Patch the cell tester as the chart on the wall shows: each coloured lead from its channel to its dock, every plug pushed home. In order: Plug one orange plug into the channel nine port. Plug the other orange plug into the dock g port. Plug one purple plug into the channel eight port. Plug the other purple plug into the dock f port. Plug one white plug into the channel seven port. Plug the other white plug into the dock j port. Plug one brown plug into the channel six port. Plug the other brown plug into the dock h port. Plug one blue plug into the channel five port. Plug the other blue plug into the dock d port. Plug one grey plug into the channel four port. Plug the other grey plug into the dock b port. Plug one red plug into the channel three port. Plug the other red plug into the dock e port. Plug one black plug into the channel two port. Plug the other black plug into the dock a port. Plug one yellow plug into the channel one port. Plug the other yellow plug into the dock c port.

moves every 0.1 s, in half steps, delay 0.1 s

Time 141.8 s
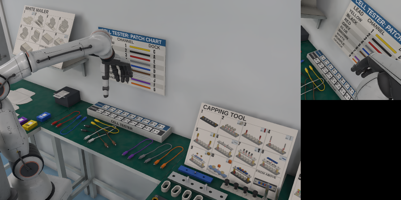C529 R457658574500600500529500596136t521485675i530648677m506649678r482650673l460647646e366611486

hold
Ri499500500m500498500
Ri497500500m500473498r500485502l500497502
Ri494500500m501437479r501441491l502469509
Ri493500499m502425446r502418458l509424494
Rm503449441r503434425l510416453
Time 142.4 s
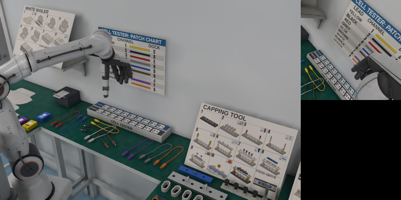C529 R457658574500600500529500596125t521485675i526649677m506613672r482622673l461636651e366611486

Rm502481460r502473443l505453435
Rm501496486r501495474l502490452
R500500500m500499492r501500496l500501485
Rm500500494r501500497l501500497
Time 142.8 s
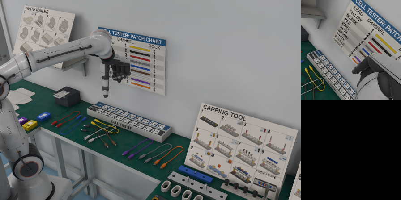C529 R457658574500600500529500596097t521484675i522643678m509562612r485557601l469555591e366611486

Rr500500497l500500497 B496497500
Rr500500497l501500497 B486489500
Rr500500497l500500498 B474480500
Rr500500497 B464473500
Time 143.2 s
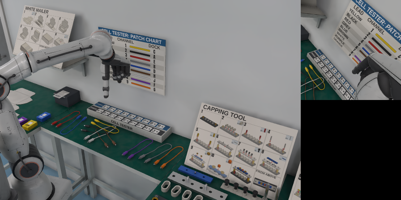C529 R458658572500600499529501596097t521484675i522643678m509562606r486556597l470555586e367611483

B459469501
Rr500501499 B461471501
B468476500
B480485500
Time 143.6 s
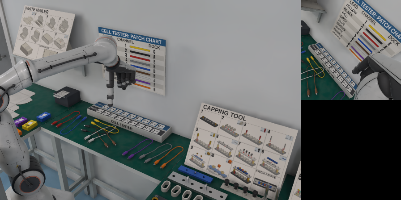C529 R465658551500600500529500596097t521484675i522643678m509562606r486557594l470555585e374611463

B492494500
hold
hold
hold
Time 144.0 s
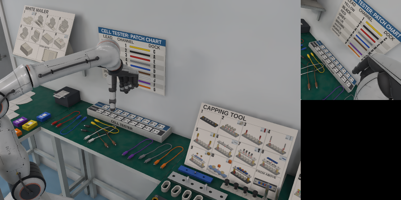C529 R467658545500600500529500596097t521484675i522643678m509562606r486557594l470555585e377611457

hold
R507484495503496494500t500503501i500499500
R517474494504492487500t500509501i500493500
R533502487502484486500t500511501i500492499
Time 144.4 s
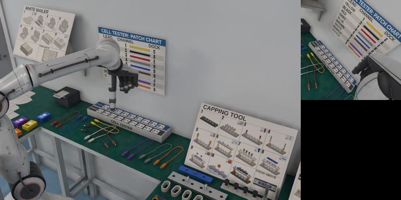C529 R468657545501600500528499596096t521485675i522641678m509562606r486557594l470555585e376611457

R549544485497478489500t500512500i500492499
R556570484495474490500t500512500i500491500
R549574485495474490500t500512500i500488500
R546574485495474490500t500512500i500489500
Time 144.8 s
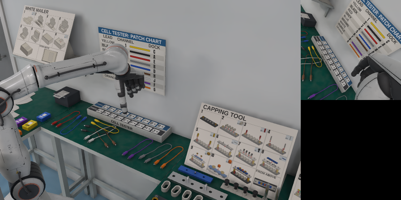C529 R478663543511599501512498599074t522501677i522630678m509562606r486557594l470555585e381610460

R543576486495474490500t500512500i500489500
R542576487498474490500t500511500i500488493
R540576486500476492500t500509497i500488488
R542578484500476492500t500509490i502489480
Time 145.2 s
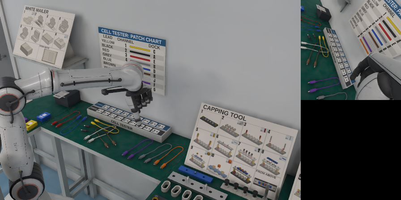C529 R488680540517598501492500600049t522516677i522612676m509562606r486557594l470555585e390610464

R540576486501478490500t501510483i502490486
R539578487501480493500t500505489i502490493
R536580487503482494500t500504491i501490499
R536578487501484496500t501508493i500494499
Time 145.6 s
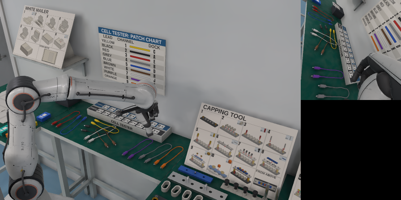C529 R497697537522597505474501597029t523529661i524597657m509562606r486557594l470555585e401612468

R535576486500488497500t502511495i500496500
R533574487500492500500t502509498i500498500
R528566490500496503500t501506499
R522554493499498504500t500502500
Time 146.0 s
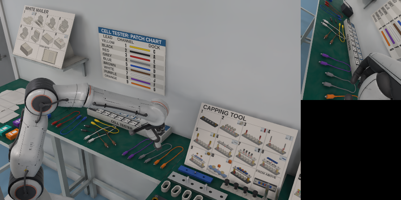C529 R505715534523597508465500594016t524539655i524591657m509562606r486557594l470555585e414615471

R515538495499500504500t500502500
R507520498t500499499i500498499r500500499l500500499
Rt500503498i501494498m500500497r500500497l501501497
Rt500501499i500498499m500500499r500500499l501500500
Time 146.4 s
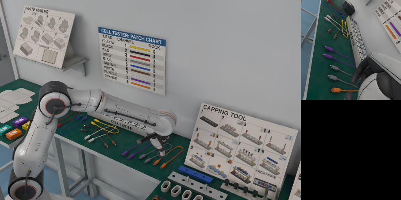C529 R509724533519598508464500593012t524542655i525590657m509562606r486557594l470555585e422619473

Rt500501501i500501501m500500501r500500501
hold
hold
hold
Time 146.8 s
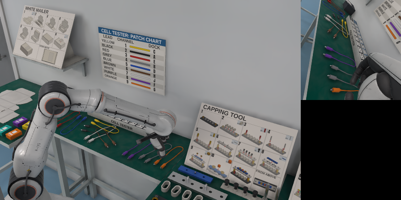C529 R509724534519598508464500593011t524544655i525589657m509562605r486557594l470555585e421619473

R496496499
hold
R499498499
hold
hold
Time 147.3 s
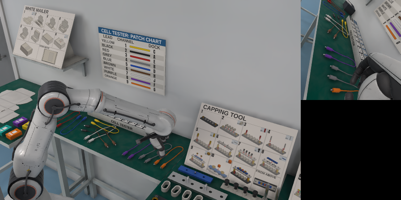C529 R508724533520598508464500593011t524544655i525589657m509562605r486557594l470555585e421618472

R499520504500502500500
R498544509
R495552509
R496548504500502500500
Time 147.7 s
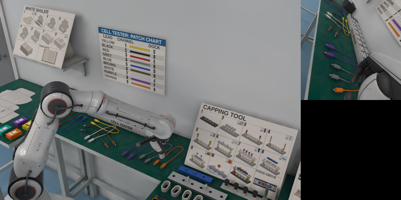C529 R508728534519598507465500594011t524544655i525589657m509562605r486557594l470555585e423619473

R497544503
R499538501
R499532501
R497528500
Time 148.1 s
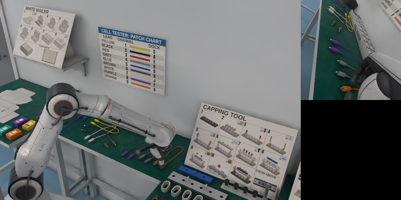C529 R508739535519598507466500594011t524544655i525589657m509562605r486557594l470555585e427622475

R497514500
R499510499
Rt501498501
hold
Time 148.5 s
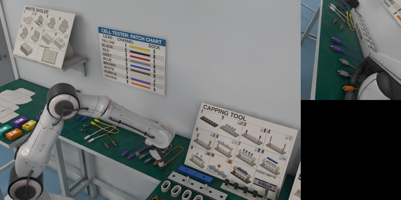C529 R508741535520598506466501594009t524545653i525589657m509562605r486557594l470555585e428622475

Rt501500502i500497500
Rt500503502i500494500
Rt500503501
Rt500503501i501494500
Rt500502501i501494500
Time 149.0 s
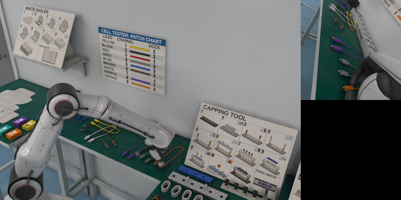C529 R508741535520598506466501594003t525548654i525585657m509562605r486557594l470555585e427622475

R500506500t500502501i501494499
Rt499498501i500498499
Rt500502499i501496497m500500498r500500498l500500498
Rt500506497i501492495m500500495r500500496l500500496
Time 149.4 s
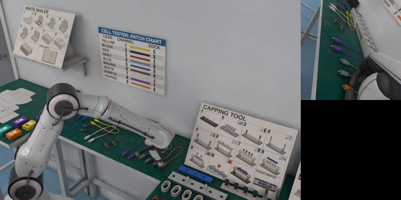C529 R508741535520598506467501594000t525550654i526580657m509562605r486557594l470555585e427622475

Rt501509496i502490494r500500496l501500496
Rm500500495r500500496l501501496
Rt500510497i502489495m500500496r500500496l501501496
Rm500500496r499500496
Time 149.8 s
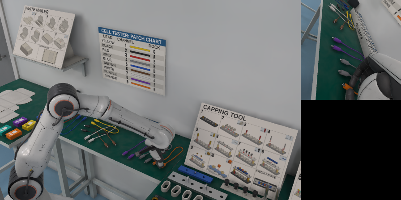C529 R508741535520598506466501594000t525551653i526579656m509562600r486557589l470556580e428622475

R500500500m500500496r499501496l500501497
R500496500m500500496r500501496l500501497
R500482500m500500496r500501496l500501497
R500468500t501508497i502491495m500501496r500501497l500501497
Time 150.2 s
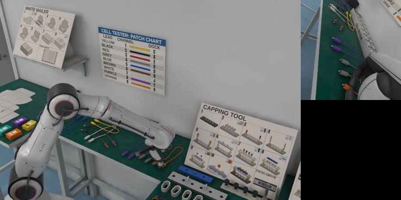C529 R508741535519598507466500594000t525551654i526579657m509562594r486558584l470557576e428622475

R499460499t500504498i501494497m500501497r499501497
R499466499t500503498i501495497m500502498r499502498l500501498
R499480499m500501498l500501499
Rm500501499r500502499
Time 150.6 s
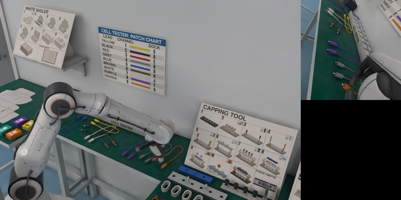C529 R508735535520598507466500594000t525551654i526579657m509563590r486558580l469558573e425620474

Rr500502499
hold
R496498499
R483494492500498497500
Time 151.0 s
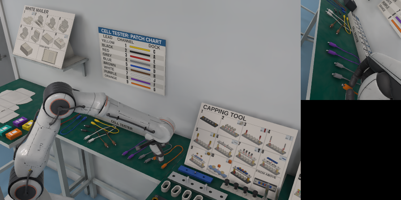C529 R508734535519598507466500594000t525551654i526579657m509564589r486561579l469559572e425620474

R464494483501494496500
R448514474501488496500
R444534470500484497500t500505498
R458544478499486501500t500506498i501494497
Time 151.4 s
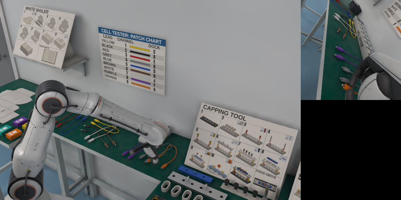C529 R500735531522597509460501592000t525551654i526579657m509564589r486561579l469559572e420618472

R481538491497494506500t500507497i501493496
R493524499t501508497i501492496
R497508500499500504500t501504498i501495497
Rt501506498i501494497
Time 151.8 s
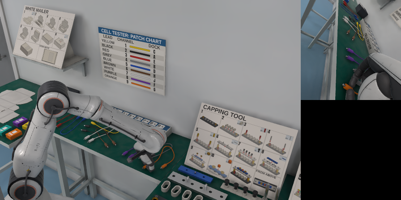C529 R496742529519598509456500590000t524551654i526579657m509564589r486561579l469559572e421618472

Rt501507497i501493496
R500498500t501508497i501492496
hold
hold
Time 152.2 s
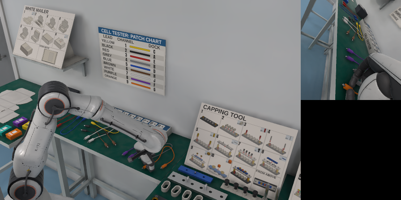C529 R496741529518598509456500590000t524551654i526579657m509564589r486561579l469559572e421619472

R497500500
Rt501507497i501493496
Rt501503499i501497499
Rt500499500i500501500
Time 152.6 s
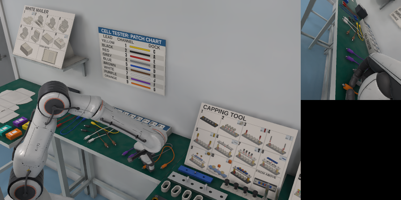C529 R496741529518598509456500590000t524551654i526579657m509564589r486561579l469559572e421618472

hold
Rt500498500i499502500
R500500500t500497500i499503500
Rt500495500i499506500m500500501r500500501l500500501
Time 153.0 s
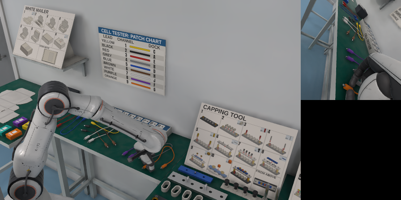C529 R496742529518598509456500590002t524549654i526580657m509564589r486561579l469559572e421618472

Rt500493501i498511500m500499507r500499502l500499502
Rt501496501i499511500m500499508r500497509l501497507
Rt500499501i499508500m500500508r500498506l501498505
Rm500500508r500496506l501498507
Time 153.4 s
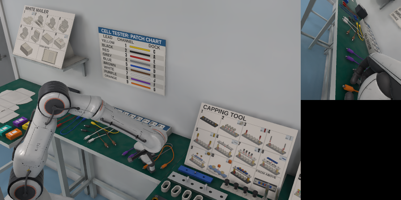C529 R496742529518598509456500590013t524543654i524592657m509563596r486558585l469557577e421619472

Rm500499507r500498505l501499506
Ri500500499m500499505l501499505
Ri500499500r500500503
Ri500497500r500501502
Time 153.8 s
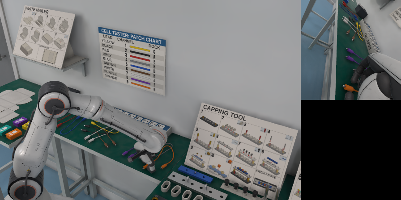C529 R496742529518598509456500590013t524544655i524594656m509562604r486556591l470555584e421619472

R499492499i500496501r500501502
R499484499
R499464499i500498500
R497442497
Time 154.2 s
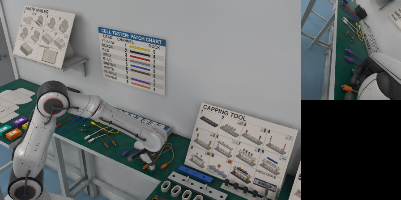C529 R496739529518598509456500590011t524544655i524590657m509562605r486557593l470555584e421618472

R498432496
R501438496500500500500
R500462497
R499484499
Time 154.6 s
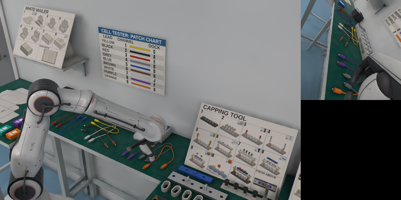C529 R496726528519598509456500590011t524544655i525590657m509562605r486557593l470555584e414615470

hold
R500500500
hold
hold
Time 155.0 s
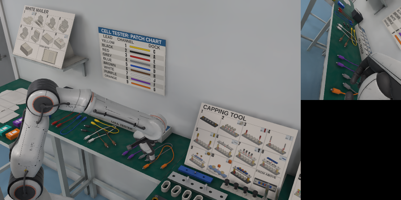C529 R496725528519598509456500590011t524544655i525590657m509562605r486557594l470555584e414615470

R501494501499496504500
R504490504496492510500
R510492507492490517500
R512496508491490522500
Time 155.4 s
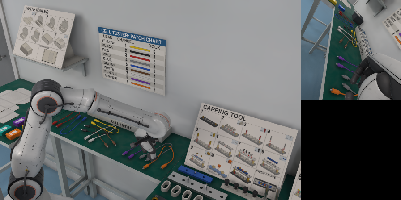C529 R497724529513599508452500588011t524544655i525590657m509562605r486557594l470555584e416616471

R512500508490488523500
R512502508487488523500
R513502509485492522500
R512504511484494520500
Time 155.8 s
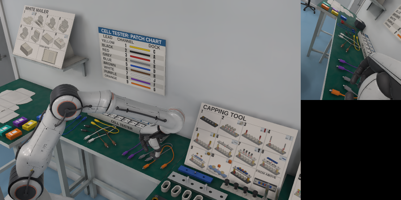C529 R499724530496600499445499584011t524544655i525590657m509562605r486557594l470555584e430623475

R510504510485494519500
R510504510487494518500
R509506508489496512500
R506506508493498507500
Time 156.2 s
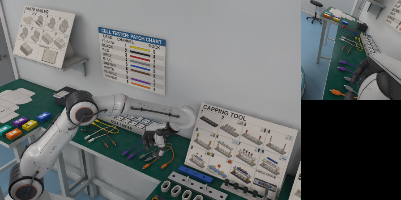C529 R501725532483598488442500581011t524544655i525590657m509562605r486557594l470555584e441632481

R502502504496500504500
hold
hold
R484516491501500499500t500501500i500498500
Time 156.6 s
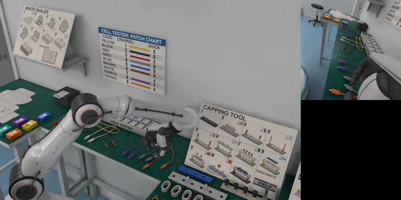C529 R501726532480597485441500581011t524544655i525590657m509562605r486557594l470555584e444636483

R471534484501498499500t501502499i501497499r500500499
R471542484t500501500i500499500r500500501
R481538491r500500501
R488538492
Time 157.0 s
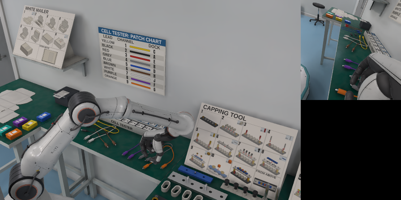C529 R497733530481597486441500581009t524545654i525588657m509562605r486557594l470555584e442634482

R491538495501498499500
R494532497
R496526499
R499514499
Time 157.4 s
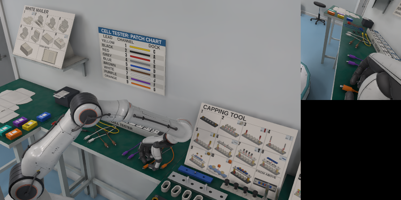C529 R495741529481597486440500580009t524545655i525589657m509562605r486557594l470555584e443635482

hold
hold
Rt500502500i500497500
R499498499t500504500i501495500
hold
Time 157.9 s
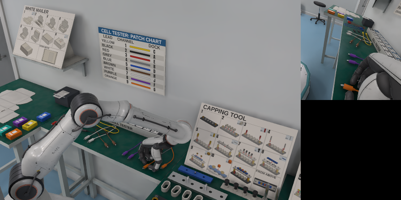C529 R495742529481597486440500580008t524546654i525588657m509562605r486557594l470555584e444635483

Rt500503500i501495500
R497498500t500502500i500495500
Rt500502500i500495500
Rt500503500i500498500
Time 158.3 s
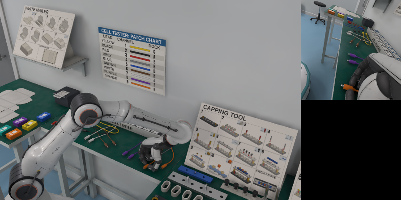C529 R495742529481597486440500580001t525550654i526582657m509562605r486557594l470555584e444635483

Rt500502499i500497498r500500499
Rt501506497i502493496m500500496r500500496l501501497
Rt501509495i502490494l501501496
R499494499m500500495r500500496l501501496
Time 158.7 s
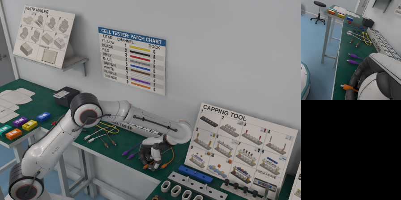C529 R495742529481597486440500580000t525551654i526580656m509562604r486557593l470556583e444635483

R499488499t501510496i501490496m500500495r500500496l501501496
R499476499r500500496
R497466500m500500496r500501496l500501497
R497464500i502490495m500500496r500501496l500500497
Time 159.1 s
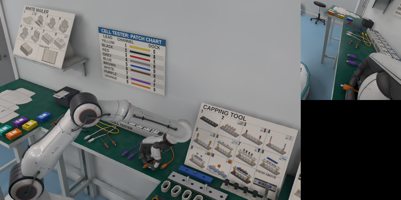C529 R495740529481597486440500580000t525552654i526578656m509562597r486557587l470557578e443634482

R497468500m500500496r499501496l500501497
R499478499m500500496r499501496l500501497
hold
Rm500501497r500502498l500501498
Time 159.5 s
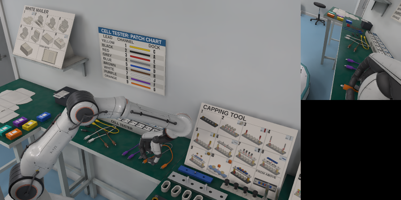C529 R495734529482597486440500580000t525552654i526578656m510562592r486558582l470558574e441632482

hold
R497496503499500499500
R498484511494498489500m500501500r499502499
R497470524489494474500
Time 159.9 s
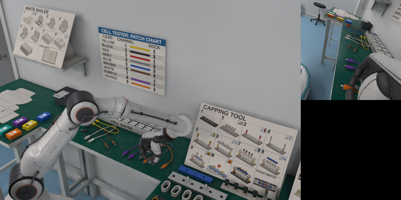C529 R495733529482597486440501580000t525552654i526578656m510563589r486560580l469559572e441633482

R496464540481492458500
R495470553477492449500
R497476560481494441500
R498480561488496440500
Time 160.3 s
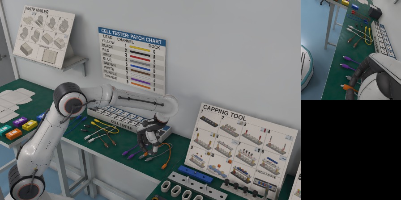C529 R497728536509596472440528575000t525552654i526578656m510564589r485561579l469559572e428625485

R500480562498498438500
R501484561506498440500
R502486559513498444500
R505490556521498448500
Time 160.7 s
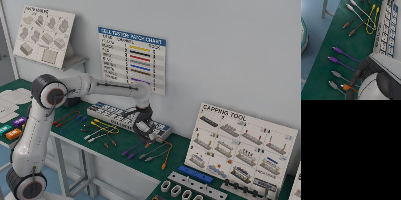C529 R500723550550581468458555573000t525552654i526578656m510564589r485561579l469559572e412617485

R506492555529498454500
R505492554534496460500
R506492549536494467500
R507494545534490475500
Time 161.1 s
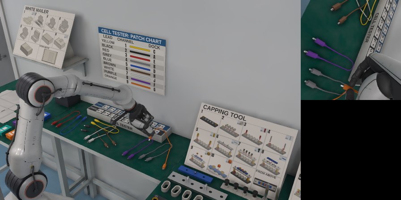C529 R502721563574564481477551583000t525552654i526578656m510564589r485561579l469559572e403614481

R509496538527484479500
R507500531520482481500
R505502530519482482500
R508502532519484485500
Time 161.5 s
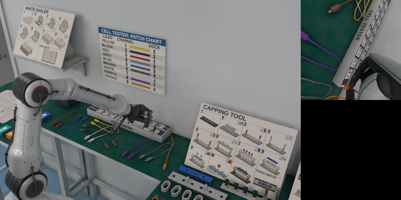C529 R505719574585553501476537590000t525552654i526578656m510564589r485561579l469559572e402614480

R514500540526484489500
R519502547537484493500
R525504550540484498500
R530506550538484503500
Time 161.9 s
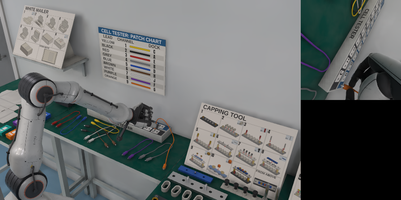C529 R508718584587544520468521592000t525552654i526578656m510564589r485561579l469559572e406615483

R534510543528486502500
R532514530516490501500
R520510513
hold
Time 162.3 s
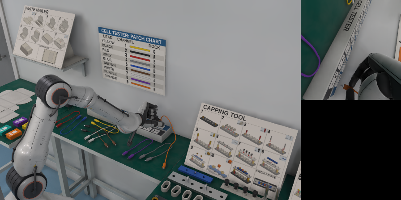C529 R514720594584541537459501591000t525552654i526578656m510564589r485561579l469559572e417621490

hold
hold
hold
hold
